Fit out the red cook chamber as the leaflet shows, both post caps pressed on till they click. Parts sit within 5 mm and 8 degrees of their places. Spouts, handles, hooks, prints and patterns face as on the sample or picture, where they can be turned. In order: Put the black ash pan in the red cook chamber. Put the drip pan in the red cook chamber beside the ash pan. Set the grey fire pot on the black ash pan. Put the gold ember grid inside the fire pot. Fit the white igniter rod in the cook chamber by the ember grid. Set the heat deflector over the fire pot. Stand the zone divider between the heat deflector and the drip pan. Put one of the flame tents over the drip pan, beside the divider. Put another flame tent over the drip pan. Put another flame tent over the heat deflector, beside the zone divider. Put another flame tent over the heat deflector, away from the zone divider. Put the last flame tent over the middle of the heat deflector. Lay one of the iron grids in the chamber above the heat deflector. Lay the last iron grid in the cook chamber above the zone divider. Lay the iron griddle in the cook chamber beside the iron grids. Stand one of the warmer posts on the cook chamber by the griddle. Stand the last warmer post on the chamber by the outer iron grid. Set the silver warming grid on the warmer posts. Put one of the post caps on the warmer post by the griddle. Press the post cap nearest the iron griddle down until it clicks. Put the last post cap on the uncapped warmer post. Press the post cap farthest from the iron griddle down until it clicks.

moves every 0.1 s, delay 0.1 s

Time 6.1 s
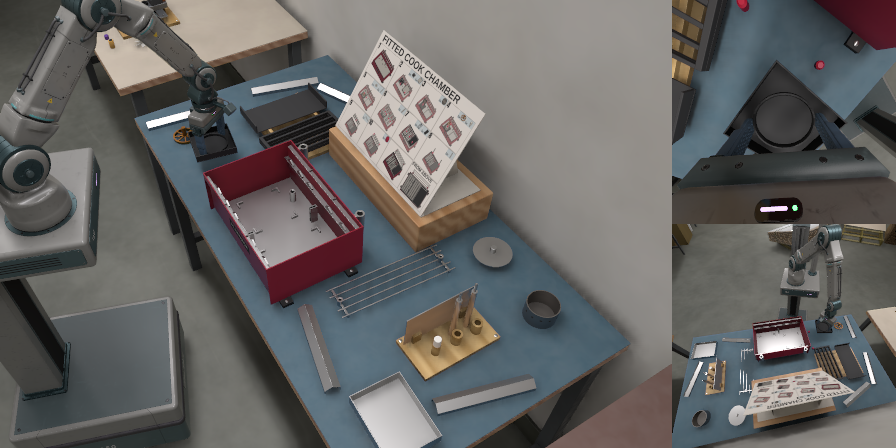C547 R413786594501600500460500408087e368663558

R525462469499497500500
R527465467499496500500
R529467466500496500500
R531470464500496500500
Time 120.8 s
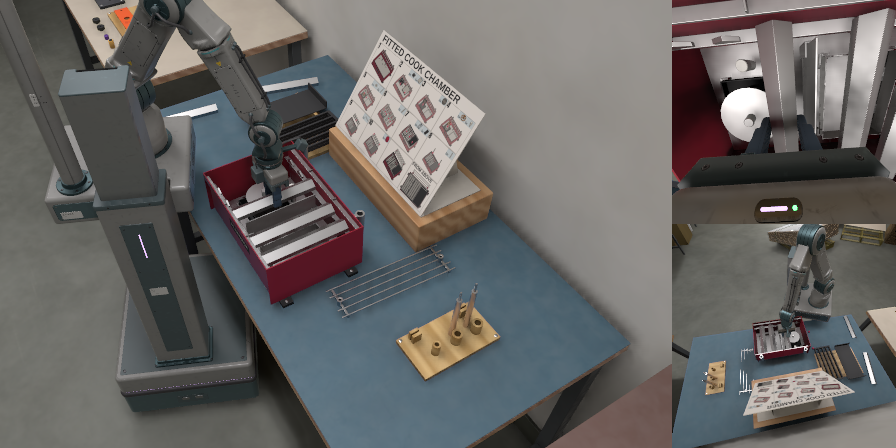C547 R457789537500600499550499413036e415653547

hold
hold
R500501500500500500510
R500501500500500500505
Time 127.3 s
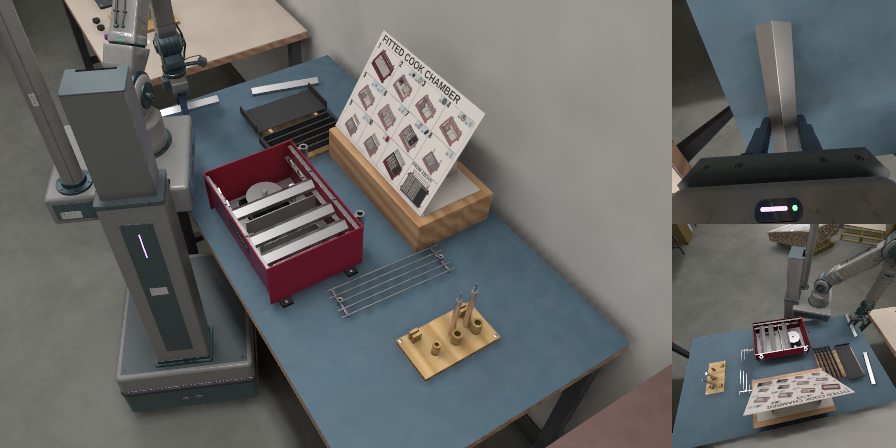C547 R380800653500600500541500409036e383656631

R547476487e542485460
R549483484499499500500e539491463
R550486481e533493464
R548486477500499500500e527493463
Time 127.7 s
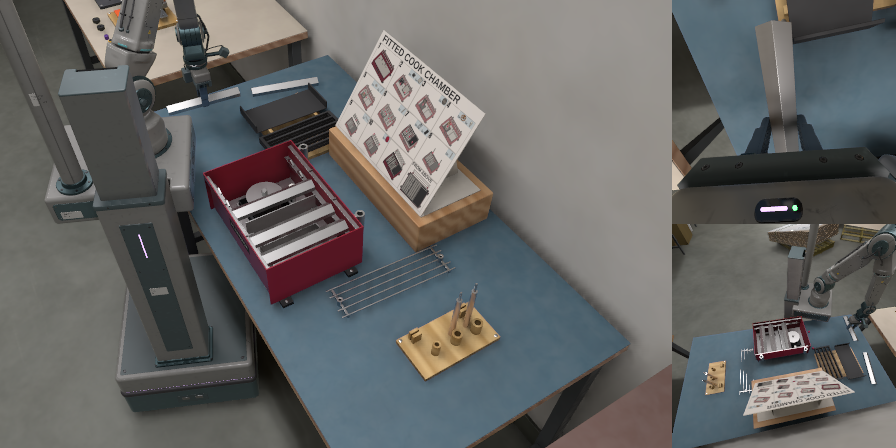C547 R400791646500600500543499410036e399651614

R547486474500499500500e522493462
R545486470e517493461
R543486467500499500500e512494461
R540486464e507493461
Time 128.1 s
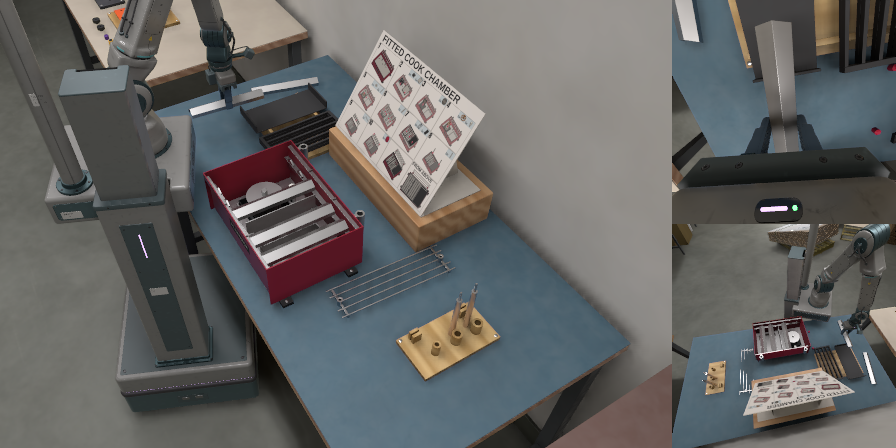C547 R419785634500600500544500410036e407648597

R537486461500498499500e503493462
R534485458e498493463
R530485455499499500500e494493465
R526486453499499500500e490493468
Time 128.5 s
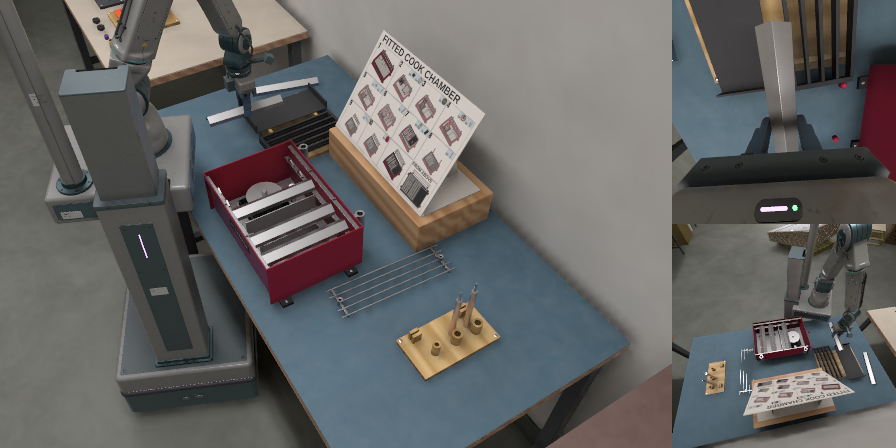C547 R435779613500600499546499411036e407645581

R523486452e487494470
R519485450500499500500
R515485449500498500500
R511486448
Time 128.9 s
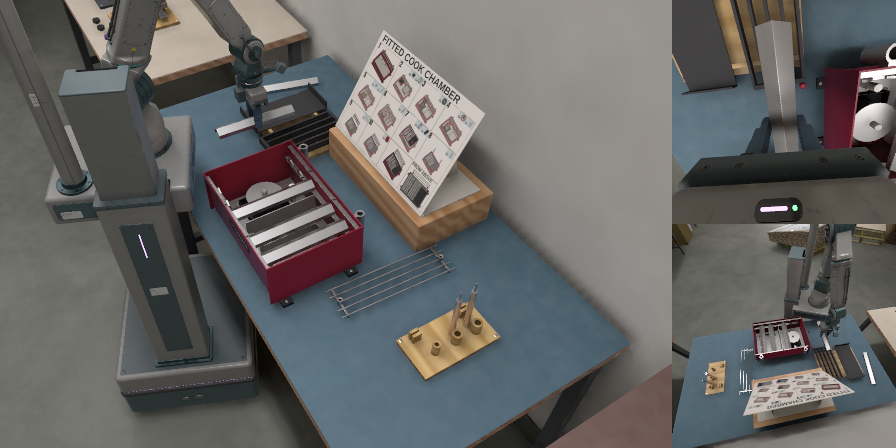C547 R442773595500600500548500412036e400642569

R507486447
R502487446499499500500
R500490447
R498503451500499500500
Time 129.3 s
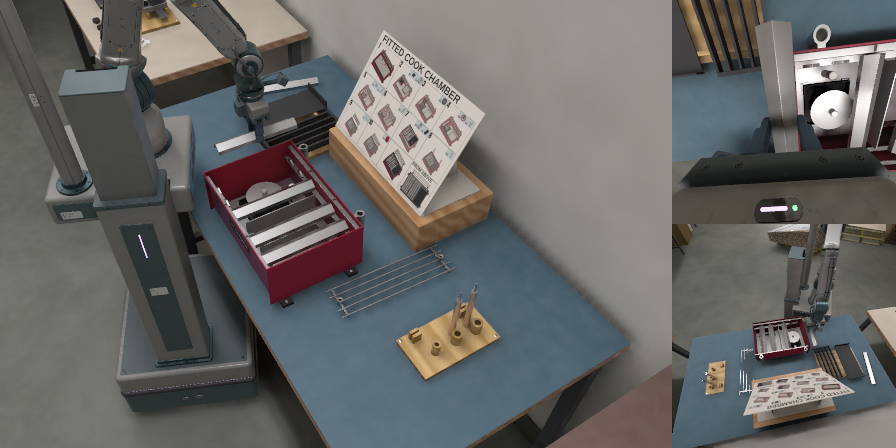C547 R444768572500600499549499413036e391639564

R498517457500499500500e510506476
R499525473
R500525490
R500516500
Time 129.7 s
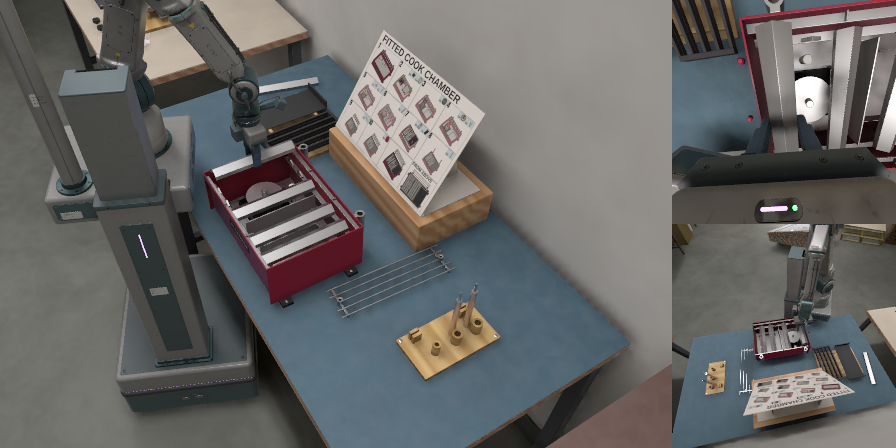C547 R443777559500600500550500413036e398643555

hold
R500500500
hold
R500501501
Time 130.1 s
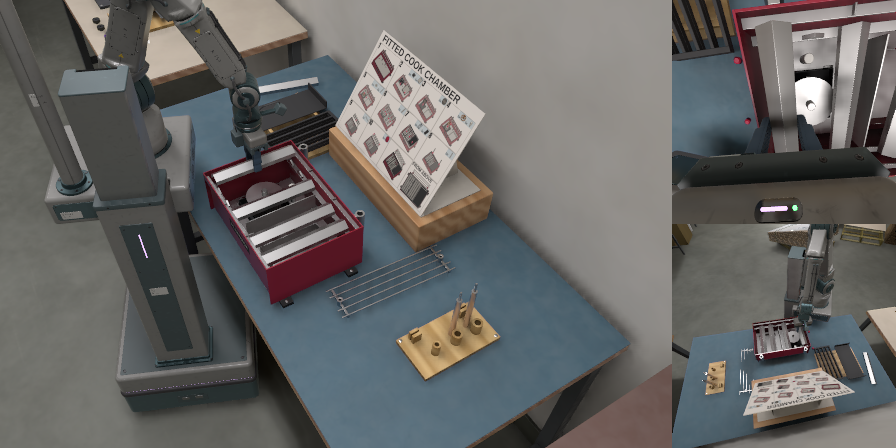C547 R443779560500600499550499413036e400644555

R500507500
R500514500501500500500
R500515500
R500511500
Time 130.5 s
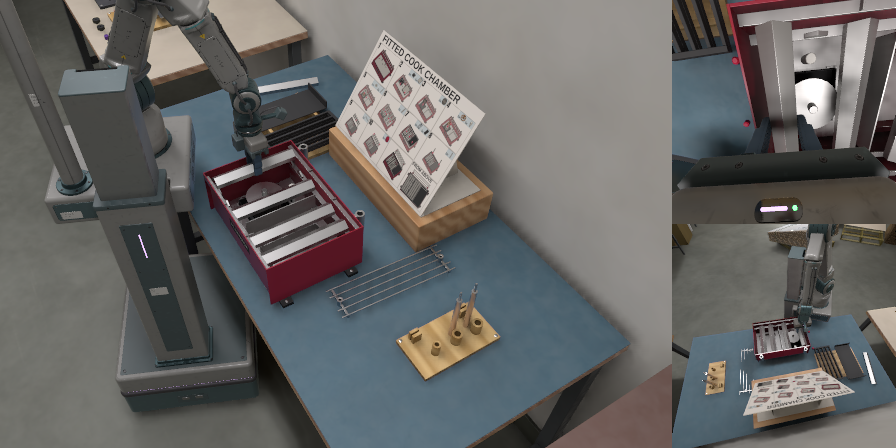C547 R443784560500600500550500413036e405646553

R500509500
R500509500
R500509500
R500508500
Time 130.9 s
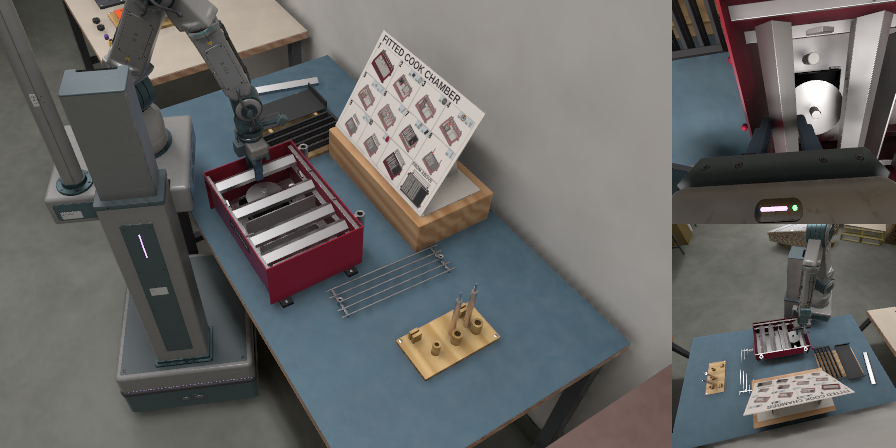C547 R443788560500600500550500413036e409648553

hold
hold
R500500500
hold
R500500500500500500510
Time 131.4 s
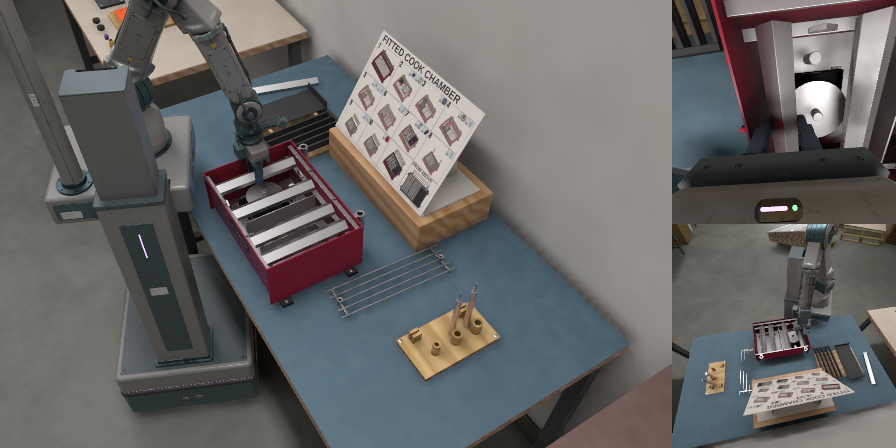C547 R443789560500600500550500413036e411649554

R500500500500500500505
hold
hold
R500498500
